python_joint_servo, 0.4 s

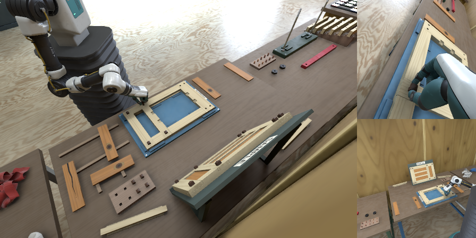R joints -8 13 121 34 -80 -32, 368 -206 874, 0 0 -100, 75 66 0, 3, tips 14 34 124, 17 59 124, 6 45 62, -10 43 56, -22 41 51. Torso joints 437. Base. Camera 718 -814 1560, -16 60 -79, 98 18 -6
arm.servo_j([-0.143, 0.225, 2.105, 0.586, -1.400, -0.559])
arm.gripper.move(0.003)
arm.move_thumb(0.014, 0.034, 0.124)
arm.move_index(0.017, 0.059, 0.124)
arm.move_middle(0.006, 0.045, 0.062)
arm.move_ring(-0.010, 0.043, 0.056)
arm.move_little(-0.022, 0.041, 0.051)
torso.move(0.437)
base.move(0.000, 0.000, 0.000)

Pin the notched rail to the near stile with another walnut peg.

arm.servo_j([-0.134, 0.234, 2.141, 0.591, -1.438, -0.531])
arm.gripper.move(0.005)
arm.move_thumb(0.014, 0.033, 0.124)
arm.move_index(0.017, 0.061, 0.124)
arm.move_ring(-0.010, 0.044, 0.056)
arm.move_little(-0.021, 0.041, 0.051)
